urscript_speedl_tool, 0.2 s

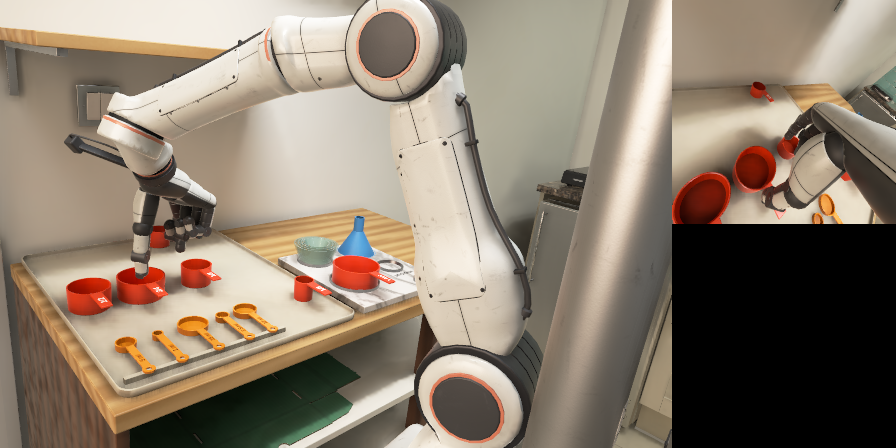R -283 364 886, -10 99 5, 25 -2 97, 69, tips 21 5 176, 21 128 178, 9 62 105, -14 57 94, -30 55 84. Base. Camera 1328, 3 30 95, 100 -9 0

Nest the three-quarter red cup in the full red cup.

speedl(in_tool([0.105, -0.063, 0.023, -0.01, -0.05, -0.05]), a=5)
rq_move(126)
set_thumb([0.000, 0.000, 0.000])
set_index([0.000, 0.000, 0.000])
set_middle([0.000, 0.000, 0.000])
set_ring([0.000, 0.000, 0.000])
set_little([0.000, 0.000, 0.000])
set_base([0.000, 0.000, 0.00])
